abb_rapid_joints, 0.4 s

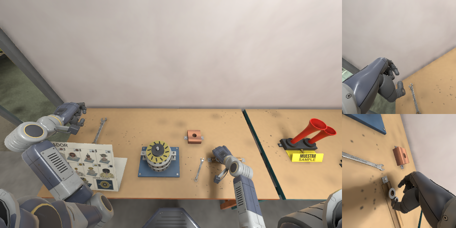R joints -14 -12 26 87 26 -35 -64, 427 -282 38, 22 -32 -92, 86 51 3, 28, tips 15 17 124, 15 77 125, 6 43 75, -10 40 66, -22 39 59. L joints 31 17 11 110 35 -78 -35, 494 390 331, 41 0 -91, -91 0 -41, 9, tips 17 -30 106, 18 -64 108, 7 -44 74, -10 -40 66, -21 -39 60. Torso joints 803. Base. Head 0 50. Camera 110 1 810, 64 0 -77, 0 -100 0
T_ROB_R: MoveAbsJ [-14.2,-12.2,26.3,87.0,26.3,-34.7,-63.6], vmax, fine, tool0;
T_ROB_R: g_MoveTo 27.9;
T_ROB_R: Set_thumb [15.1,17.2,124.2];
T_ROB_R: Set_index [15.2,76.8,125.1];
T_ROB_R: Set_middle [6.1,43.3,74.7];
T_ROB_R: Set_ring [-9.9,40.2,66.4];
T_ROB_R: Set_little [-21.6,39.0,59.3];
T_ROB_L: MoveAbsJ [31.4,17.2,11.3,109.6,35.0,-77.8,-35.4], vmax, fine, tool0;
T_ROB_L: g_MoveTo 9.3;
T_ROB_L: Set_thumb [17.5,-29.8,106.3];
T_ROB_L: Set_index [17.9,-64.2,108.2];
T_ROB_L: Set_middle [6.5,-43.9,74.2];
T_ROB_L: Set_ring [-9.7,-40.2,66.3];
T_ROB_L: Set_little [-21.2,-39.4,59.6];
Set_torso [803.0];
Set_base [0.0,0.0,0.0];
Set_head [0.1,49.9];

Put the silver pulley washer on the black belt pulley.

T_ROB_R: MoveAbsJ [-14.8,-11.9,26.0,83.3,27.8,-31.3,-65.2], vmax, fine, tool0;
T_ROB_R: g_MoveTo 28.0;
T_ROB_R: Set_thumb [15.3,17.1,124.2];
T_ROB_R: Set_index [15.2,77.0,125.1];
T_ROB_R: Set_middle [6.1,43.3,74.8];
T_ROB_R: Set_ring [-10.6,40.3,65.9];
T_ROB_R: Set_little [-21.4,39.0,59.1];
T_ROB_L: g_MoveTo 9.5;
T_ROB_L: Set_thumb [17.4,-29.6,106.4];
T_ROB_L: Set_index [17.9,-64.3,108.1];
T_ROB_L: Set_middle [6.5,-43.9,74.3];
T_ROB_L: Set_ring [-10.4,-40.3,66.2];
T_ROB_L: Set_little [-20.8,-39.9,59.6];
